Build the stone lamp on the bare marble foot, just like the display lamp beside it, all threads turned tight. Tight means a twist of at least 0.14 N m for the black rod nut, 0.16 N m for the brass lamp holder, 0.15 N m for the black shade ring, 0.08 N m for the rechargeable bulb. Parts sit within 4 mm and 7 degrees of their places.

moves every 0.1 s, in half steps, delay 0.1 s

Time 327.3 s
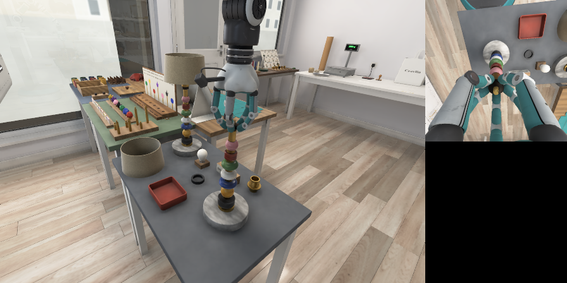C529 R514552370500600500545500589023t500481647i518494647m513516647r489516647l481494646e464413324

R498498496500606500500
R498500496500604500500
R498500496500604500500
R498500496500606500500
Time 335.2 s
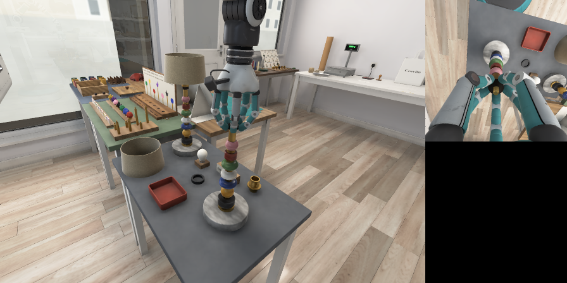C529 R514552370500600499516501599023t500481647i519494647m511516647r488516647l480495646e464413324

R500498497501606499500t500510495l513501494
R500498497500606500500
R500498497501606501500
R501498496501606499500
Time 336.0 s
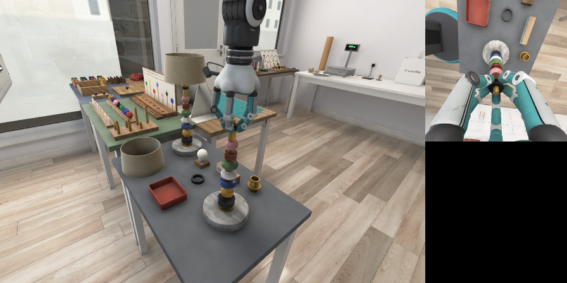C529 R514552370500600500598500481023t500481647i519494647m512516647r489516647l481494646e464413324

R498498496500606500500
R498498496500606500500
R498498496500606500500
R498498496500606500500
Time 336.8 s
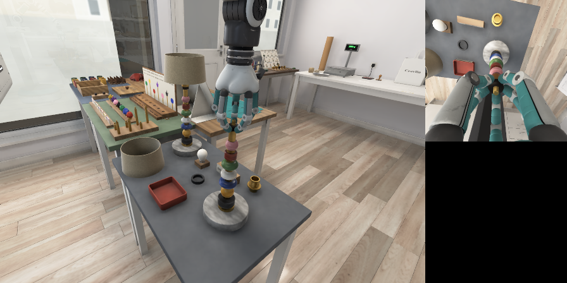C529 R514552370500600500468500405023t500481647i519494647m512515647r489516647l481494646e464413324

R497498497500544500500
hold
hold
R498498496500496500500t500508496i490502495m492493495r506492495l510500495
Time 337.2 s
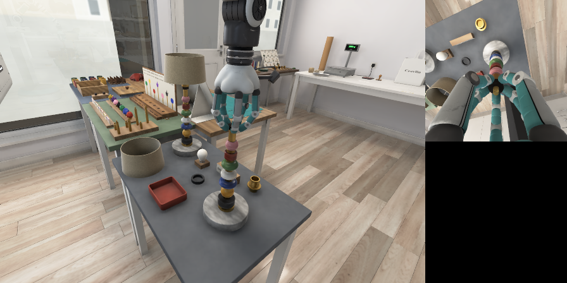C529 R514552370500600500442500419023t500481647i519494647m511516647r489516647l481494647e464413324

R498498496500494500500t500503498i496501498m497497498r502497498l504500498
R497498497500494500500t500499500i501500500m501500500r500501500l499500500
R499498499500492500500m501501500
R499498499500484500500r500501500
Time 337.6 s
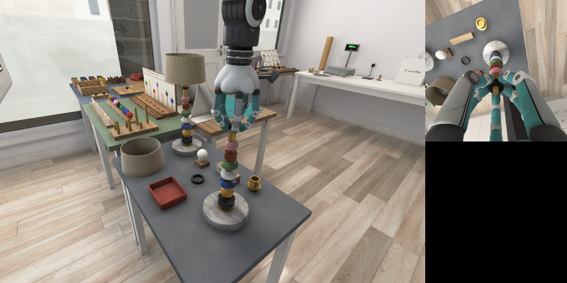C529 R514552370500600500445500417025t500479647i521493647m512516647r488517647l480494647e464413324

R500498497500468500500t500499500i500500499m500501500r500501500l499500500
R500498497500438500500t500498500i502499500m501502500r499502500l497499500
R500498497500412500500t500494499i505497499m503504499r497505499l495498500
R500498497500400500500t500494499i504498500
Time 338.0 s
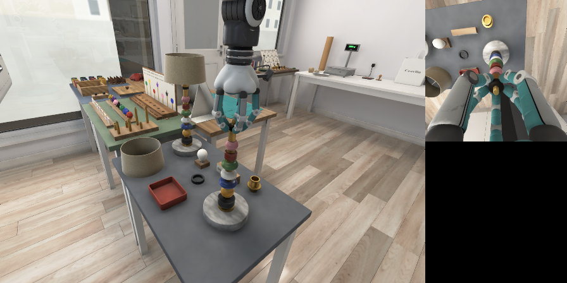C529 R514552370500600500468500405028t500477648i522493647m513518647r487518647l479494647e464413324

R500498497500396500500t500497499i502499500r498502500l498499500
R500498497500396500500
R500498497500396500500t500502500
R500498497500396500500
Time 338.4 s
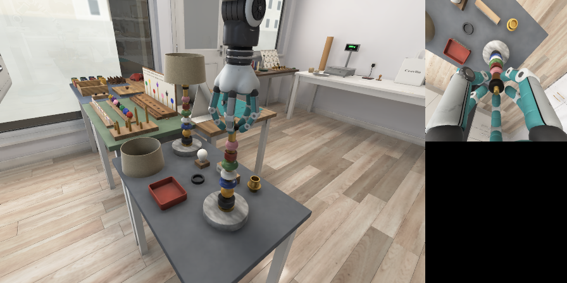C529 R514552370500600500543500410037t500473647i525492647m515521646r484521647l475492647e464413324

R500498497500396500500t500501500
R500498497500396500500
R500498497500398500500
R500498497500398500500
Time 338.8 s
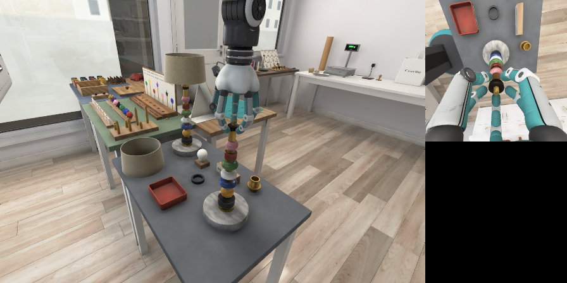C529 R514552370500600500597500476036t500474647i525492647m515521646r484521647l475492647e464413324

R500498497500396500500
R500498497500396500500
R500496497500396500500
R499496499500396500500
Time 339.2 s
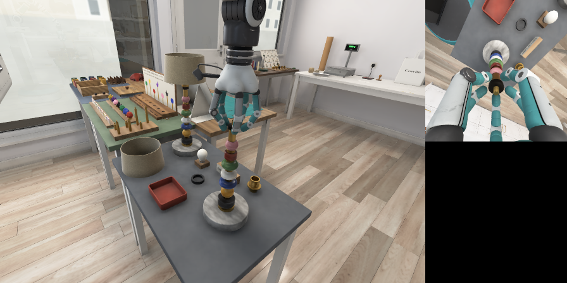C529 R514552370500600500590500543036t500474647i525492647m515521646r484521647l475492647e464413324

R499498499500398500500
R498498496500398500500
R498498496500396500500
R500498497500396500500
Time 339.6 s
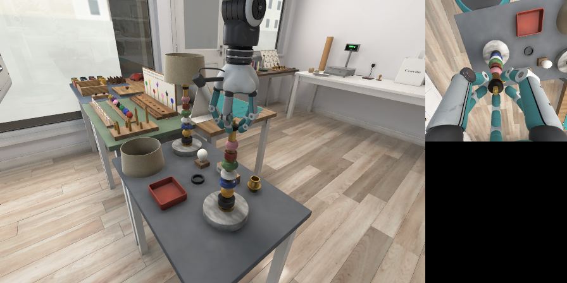C529 R514552370500600500534500594036t500474647i525492647m515521646r484521647l475492647e464413324

R500498497500396500500
R500498497500404500500
R500498497500440500500
hold
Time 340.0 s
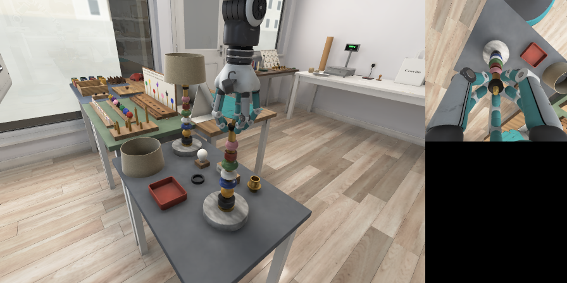C529 R514552370500600500460500592036t500474647i525492647m515521646r484521647l475492647e464413324

hold
R500498497500500500500
hold
Rt500502500i498501500r501499500l502500500
R500498497500502500500t500505500i495502500m498497501r503496500l505501500
R500498497500506500500i495502500
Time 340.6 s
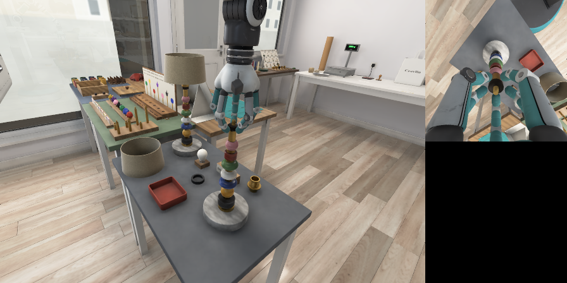C529 R514552370500600500451500587036t500475647i525492647m515521646r485521647l475492647e464413324

R500498497501518499500t500505500i494502500m497496500r503496500l505502500
R498498496501534499500t500500499i494502500m496495500r503496500l505502500
R497498497500564500500t500499500i497501500m497495500r500499500l505502500
R499500499500590500500t500499500i499501499m497495500l501500499
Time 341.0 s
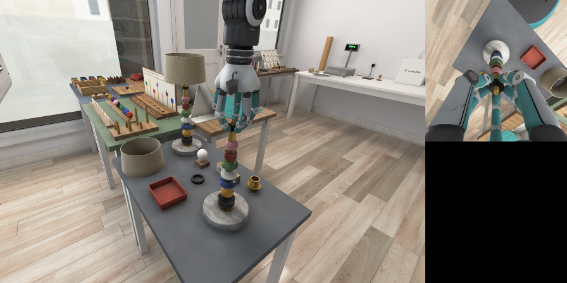C529 R514552370500600500470500595027t500478646i519493648m512517647r488518648l480494648e464413324

R500500497500602500500t500504498i493503496m497496496r504494496l507502496
R498500496500604500500t500509496i487505493m493492493r508489493l512503493
R498500496500606500500t500512495i483507491m490488491r510485491l517505491
R500498497501606501500i484507491
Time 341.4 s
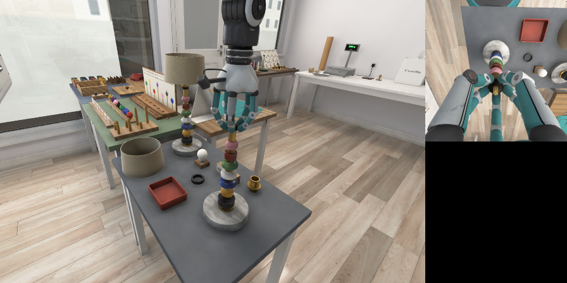C529 R514552370500600500535500594024t500480646i518492647m512516646r488517647l480495647e464413324

R500498497501604501500t500509496l517504491
R500498497500604500500
R500498497500596500500
R498498496500568500500
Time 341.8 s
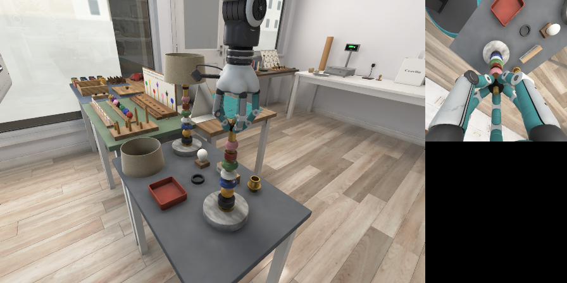C529 R514552370500600500591500541023t500481646i518493647m511516646r488517647l481495647e464413324

R498498496500542500500
R498498496500532500500
R498498496501530499500
R498498496501530499500i485508491
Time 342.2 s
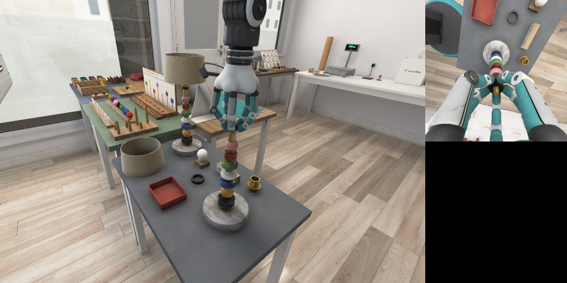C529 R514552370500600500600500502023t500481646i518493647m511516646r488517647l481495646e464413324

R498498496500530500500
R498498496500530500500
R498498496500530500500
R498498496500530500500
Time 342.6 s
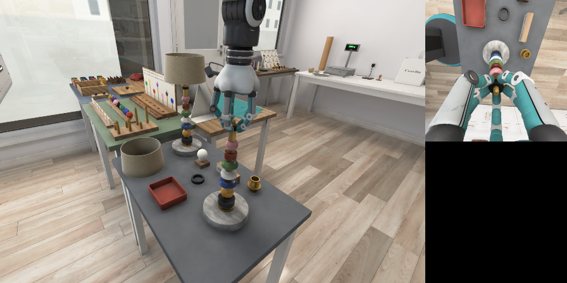C529 R514552370500600500598500479023t500481646i518493647m512516646r489517647l481495646e464413324

R500498497500530500500
R500498497500530500500
R500498497500530500500i485511491l516501492
R500498497500530500500
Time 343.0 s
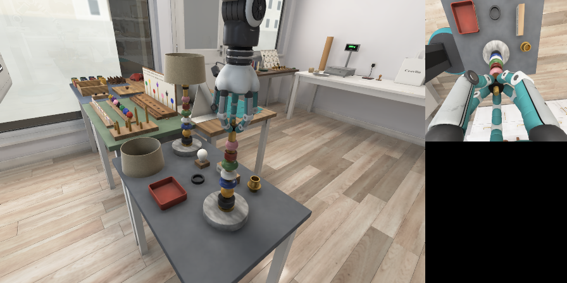C529 R514552370500600500591500458023t500481646i518492647m513515646r490518646l481497646e464413324

R500498497500532500500
R500498497500532500500i485512490m488490492r507484491l517500492
R500498497500530500500
R500498497500530500500i486514490m487491492l517498492
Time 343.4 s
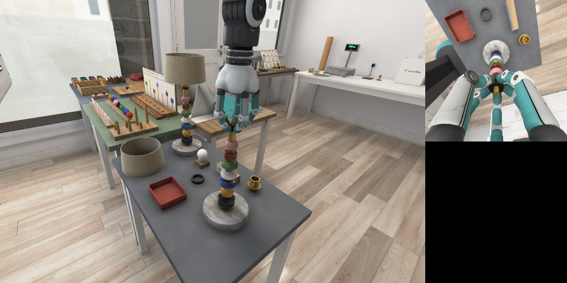C529 R514552370500600499577500436023t500481646i518491647m513514646r490518646l481497646e464413324

R498498496501530499500
R498498496501522499500
R500498497500514500500i486515490m486492492r506483491l518497491
R500498497500512500500i486516490m485493493r505483492l518495492
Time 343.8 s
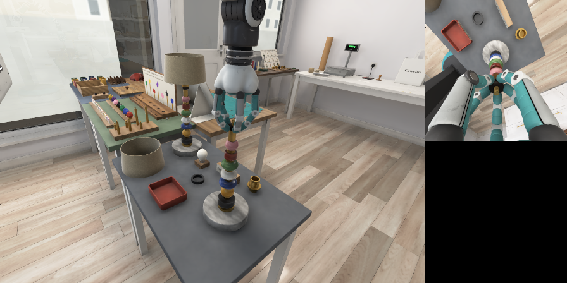C529 R514552370501600500565500424023t500481646i518491647m514514646r491518646l481498646e464413324

R500498497500512500500
R500498497500512500500
R500498497500512500500m483494492r504483491l519493491
R498498496500514500500
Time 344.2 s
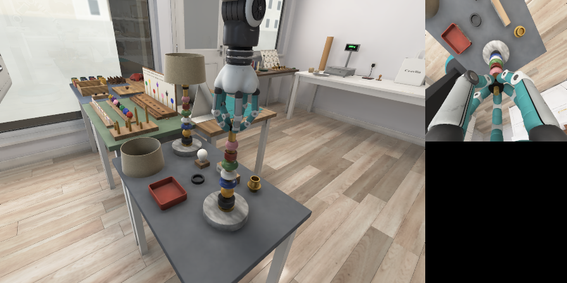C529 R514552370500600500560500420023t500481646i518492647m514513646r491517646l481498647e464413324

R499498499500514500500t501510495i484509490m483496492r503484492l519492491
R500498497500500500500
hold
Rt501510495i484508490m483496493
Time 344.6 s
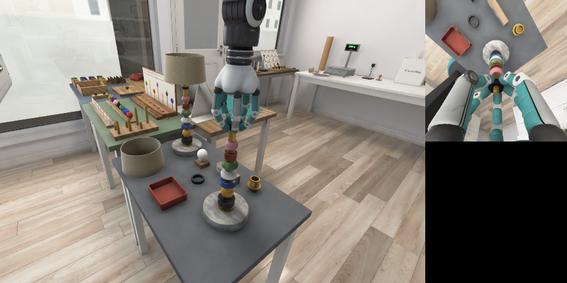C529 R514552370500600500556500417023t500480646i519496647m514513646r491517646l481498646e464413324

hold
Rt501510494i483507490
Rt501510495i484506491m485494493r505486493l518494492
Rt500505498i492503496m494497497r502493497l508499497
Rt500500501i500501500m501500500r500500501l501500500
Rt500499500i501500500m500501500r499500500l500499500
Rr499500500l499499500
Rt500499499i500500499m499501499r499500499
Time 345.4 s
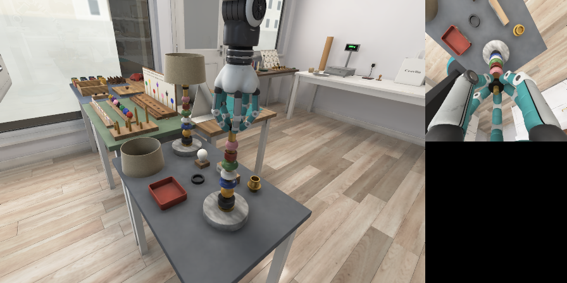C529 R514552370500600500557500418026t500478647i521495647m516514647r490518647l479498647e464413324

Rt500499499i501500499m500502499r499501499l499498499
Rt500495500i505499499m502505500r496504499l495496499
Ri506497500m501507501r495504500l494494500
Ri504497500m500505500r496503500l496495500
Rt500499500i501498500m499503500l499497500
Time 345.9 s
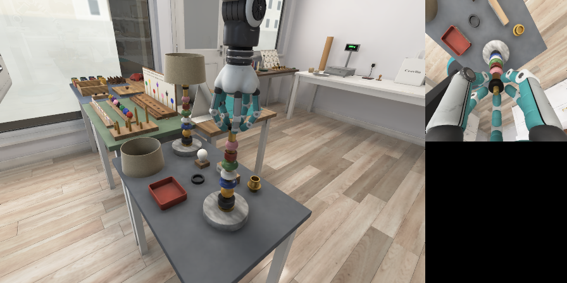C529 R514552370500600500556500417036t500474646i525494646m516520646r486521646l474494646e464413324

Rr499500500l501499500
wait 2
R500474497t500497500i502499500m502503500r498502500l497499500
R501450499500498500500t500495500i504498500m503504500r497504500l495498500
R516438512501486501500
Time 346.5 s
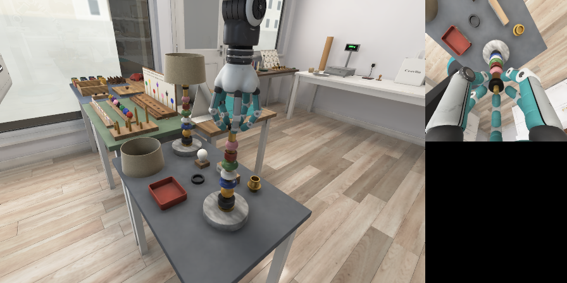C529 R514550370500600499556500417038t500473646i526492646m516522646r484522646l474492646e464412323

R534444531501472501500
R559466555500450500500
R575492570500432500500
R573520568500420500500
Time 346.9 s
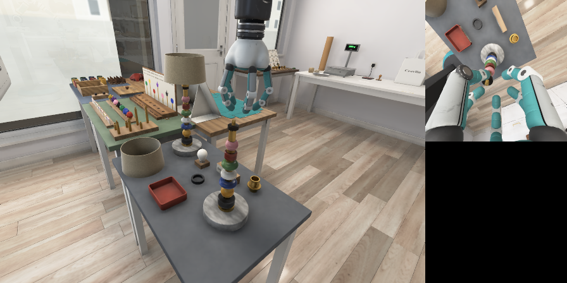C529 R522539377500600500573500432046t500469646i529490646m518525646r482526646l470490646e464413323

R563544559500414500500
R547564546501412499500
R538576538501412499500
R535582536501412499500
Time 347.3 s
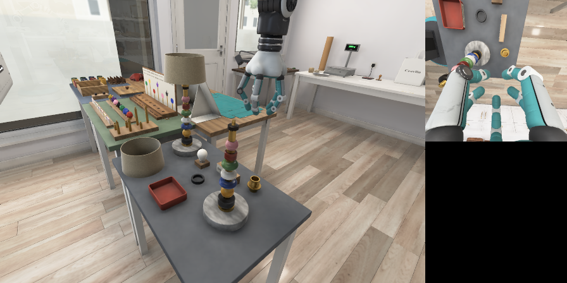C529 R536549391499600499599501488047t500469646i530490646m518525646r482526646l470490646e474429333

R532586533503412500500
R529592527503412500500
R523598522501412499500
R513608512501414499500
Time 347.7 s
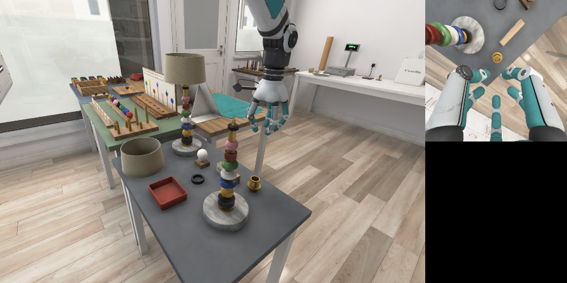C529 R544571400499600499581501559047t500469646i530490646m518525646r482526646l470490646e482454342

R503614506501418499500
R496610496501428499500
R490598490501442499500
R490572488501460499500
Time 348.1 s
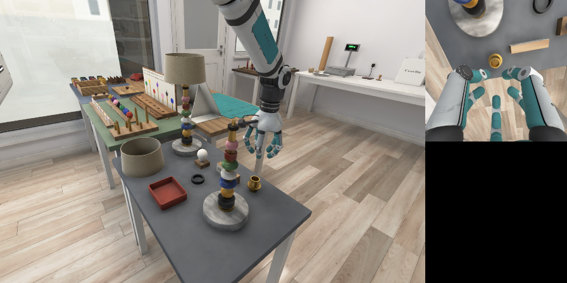C529 R544592401499600499540501592047t500469646i530490646m518525646r482526646l470490646e484470344

R491546489501474499500
R496520493
R497506497500496500500
hold
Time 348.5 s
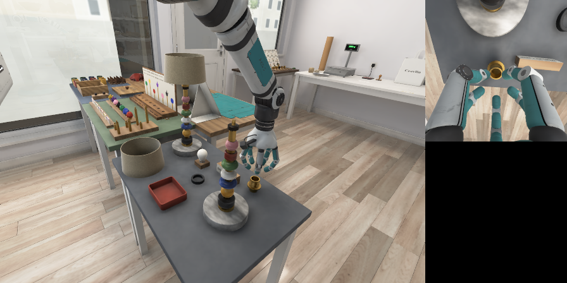C529 R543604399500600500519500598047t500469646i530490646m518525646r482526646l470490646e485477344

hold
R498522496
R501548496
R501564496
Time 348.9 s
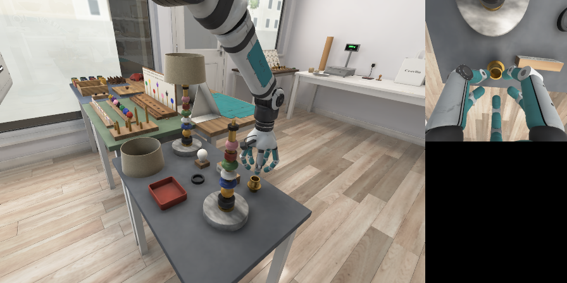C529 R543606400500600499519500598047t500469646i530490646m518525646r482526646l470490646e485480344

R500562497
R497550497
R499532499
R500514497
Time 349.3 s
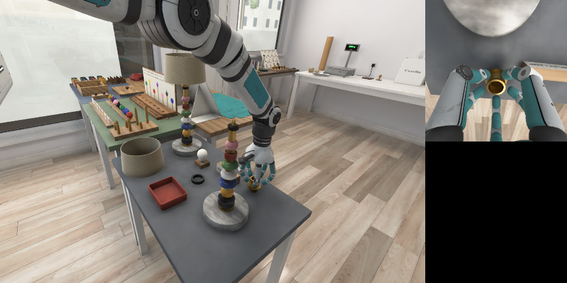C529 R543619399500600499519501598047t500469646i530490646m518525646r482526646l470490646e483495343

hold
hold
hold
Rt500503500i497501500m499498500r501498500l503501500
Rt500504500i496501500m498497500r502497500l504501500
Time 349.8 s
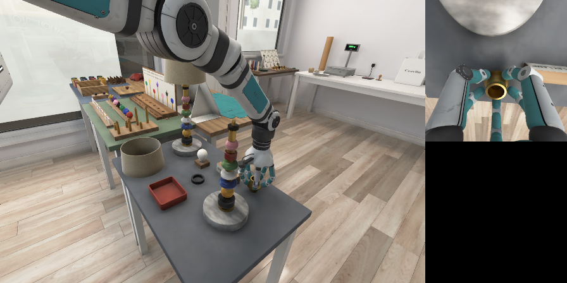C529 R543622399500600499519501598047t500469646i530490646m518525646r482526646l470490646e483498343

Rt500504500i496501500l504501500
Rt500504500i496501500m498497500r502497500l504501500
Rt500504500i496502500m498497500r502497500l504501500
Rt500499500i496502500m498497500r502497500l504502500
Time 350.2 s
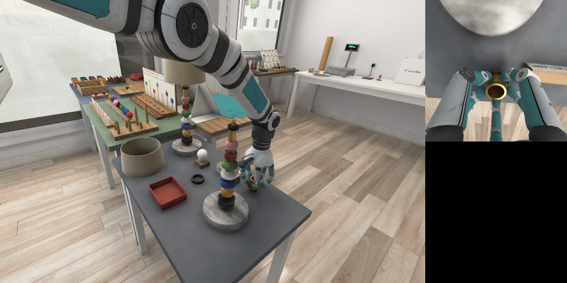C529 R543622399500600499519501598037t500474646i525492647m516522646r484522646l475492646e483498343

Ri495501500m497497500r502497500l504502500
Ri500499500m500501500r502496500l500501500
Rt500504499i496501498m498497499r502497499l504501498
Rt500508497i491503495m495493496r505494496l509503495
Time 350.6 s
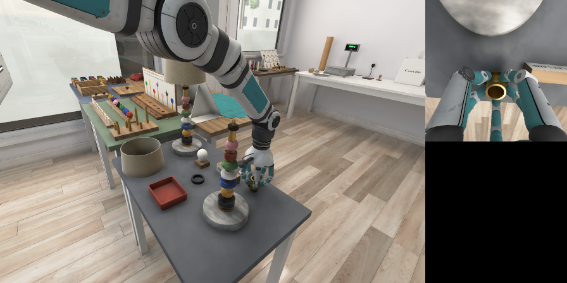C529 R543621399500600499519500598036t500472646i524492647m515521647r485520647l476492647e483498343

Rt500510496i487505493m493490494r507491494l513504494
Rt500505498i491503496m495494496r504494496l508503496
hold
hold
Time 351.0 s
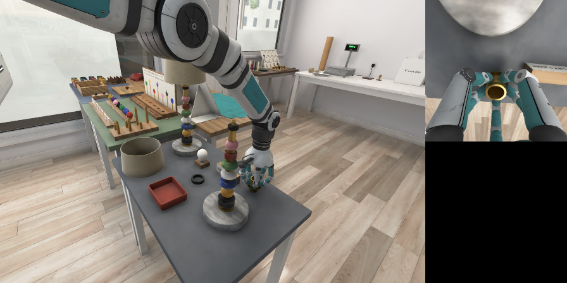C529 R543622399500600499519501598033t500475646i523493646m514520646r486520646l477493646e483498343

R499478499
R500458500501498501500
R507430504501484501500
R513410507500466500500t500506498i490503496m495494497r505493497l509503496
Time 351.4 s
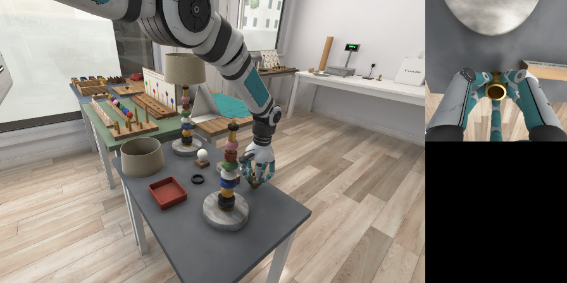C529 R543616400500600500517500599033t500475646i523493646m514520646r485520646l477493646e484493343

R516392512500440500500t500507497i489504495m494493496r506493496l511503495
R512386508500422500500i488504494m493491495r507491495l512504494
R498388493500418500500t500507497
R482392478500418500500
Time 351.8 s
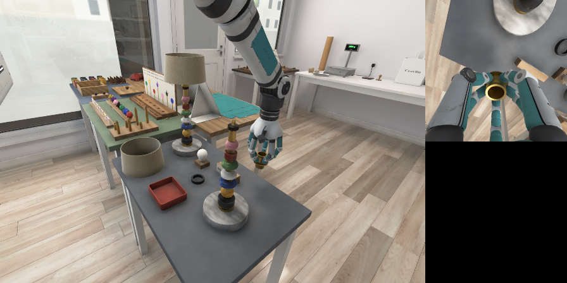C529 R546593402500600500470500595033t500476646i522493646m514520646r486520646l477493646e485475344

R471392467500418500500
R465388462499416501500
R462388459499414501500
R460388458500416500500
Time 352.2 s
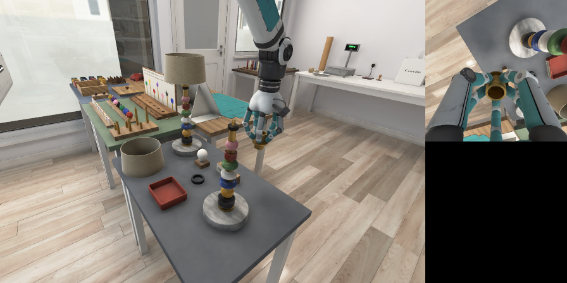C529 R540570395500600500419500559032t500476646i522493646m514520646r486520646l477493646e481448340

R456392453500418500500
R452396449499420501500
R447400445499424501500
R444404443499428501500
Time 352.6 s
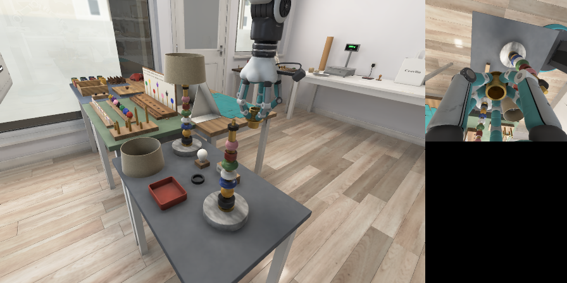C529 R530547385500600501400500502032t500476646i522493646m514520646r486520646l477493646e471424331

R443416441499436501500
R443426441499444501500
R453444454499458501500
R468462467499472501500
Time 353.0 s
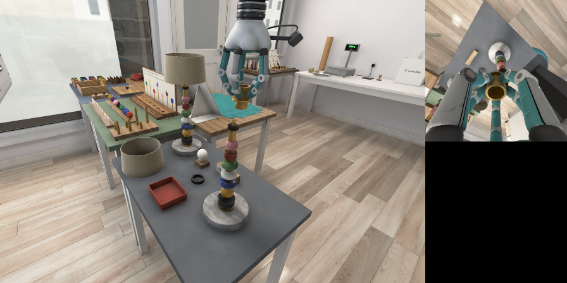C529 R517529373500600501410501457032t500476646i522493646m514520646r486520646l477493646e459407319

R484482482499486501500
hold
R500498497
hold
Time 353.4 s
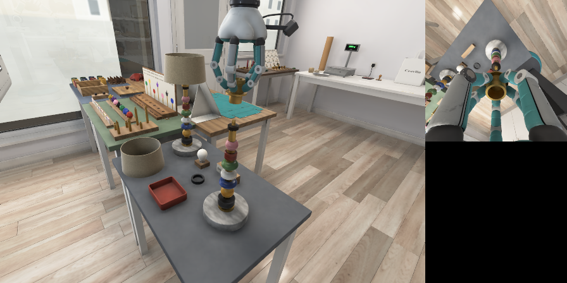C529 R514526370500600500414500449032t500476646i522493646m514520646r486520646l477493646e454403315

hold
R498512496
R498530496
R500542497
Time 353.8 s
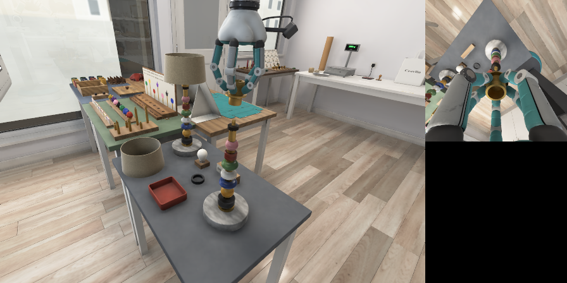C529 R514528370500600500414500449032t500476646i522493646m514520646r486520646l477493646e454403315

R500546497t500507497m493492496r507492496
R500536497
R498524496
R500514497
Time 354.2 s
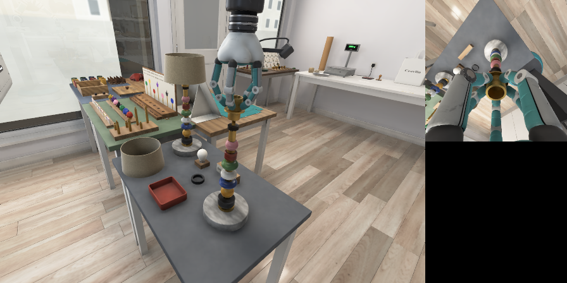C529 R514537370500600500414500449033t500476646i522493646m514520646r486520646l477493646e458406318

R500512497
R500508497
hold
hold
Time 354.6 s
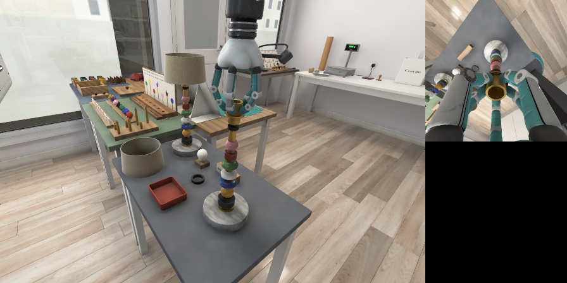C529 R514540370500600500414500449032t500476646i522493646m514520646r486520646l477493646e459408319

R497500497500544500500
R497500497500588500500
R497502497500604500500
R497502497500606500500
